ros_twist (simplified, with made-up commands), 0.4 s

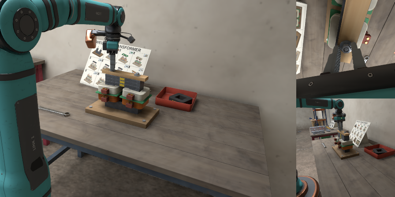R 597 132 226, 1 0 -100, -82 -58 -1, 24. Camera -224 -523 520, 81 44 -39, 51 -86 8

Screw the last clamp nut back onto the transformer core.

twist: {linear: {x: 0.000, y: -0.001, z: 0.000}, angular: {x: 0.00, y: -0.01, z: 0.40}}
gripper: {position: 0.013}
